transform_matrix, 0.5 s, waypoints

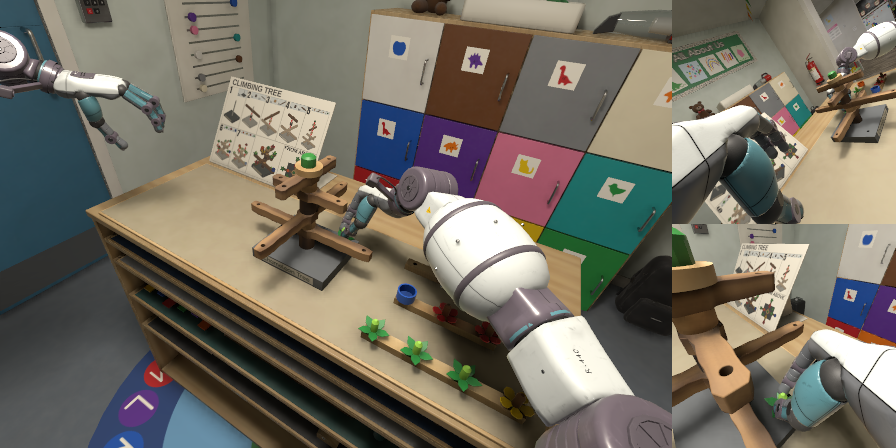R 879 -5 78, -25 43 -87, 87 49 -1, 0, tips 22 44 152, 24 71 154, 9 55 79. L 747 488 244, 30 -29 -91, -66 62 -42, 74, tips 22 -11 153, 34 -105 155, 9 -105 155. Base. Camera 277 -255 572, 73 34 -59, 46 -88 7
right matrix: -0.419 0.872 -0.253 0.879 0.759 0.490 0.430 -0.005 0.498 -0.012 -0.867 0.078; gripper: 0.000; thumb: 0.022 0.044 0.152; index: 0.024 0.071 0.154; middle: 0.009 0.055 0.079
left matrix: -0.685 -0.662 0.305 0.747 -0.729 0.622 -0.287 0.488 0.000 -0.419 -0.908 0.244; gripper: 0.074; thumb: 0.022 -0.011 0.153; index: 0.034 -0.105 0.155; middle: 0.009 -0.105 0.155
base: 0.000 0.000 0.000

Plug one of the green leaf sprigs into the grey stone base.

right matrix: -0.419 0.872 -0.253 0.879 0.759 0.489 0.430 -0.005 0.498 -0.012 -0.867 0.071; thumb: 0.022 0.048 0.152; index: 0.025 0.067 0.153
left matrix: -0.685 -0.662 0.305 0.747 -0.729 0.622 -0.287 0.488 0.000 -0.418 -0.908 0.243; thumb: 0.021 -0.011 0.153
